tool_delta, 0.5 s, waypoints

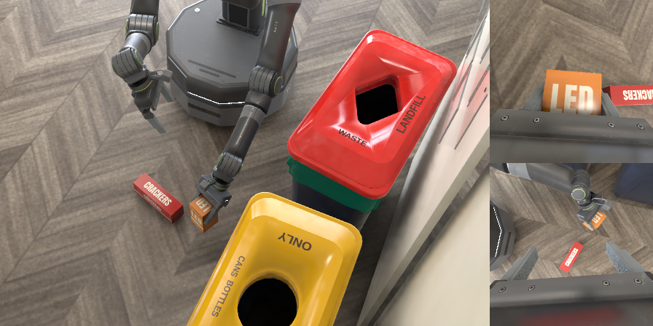R -198 1320 1009, 40 91 -9, -11 -5 -99, 110. L -105 1655 862, -44 80 -40, -67 0 74, 64. Camera 1867, 2 84 54, 100 -2 0

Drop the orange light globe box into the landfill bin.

R550506389500500500500 L573499402500500500498
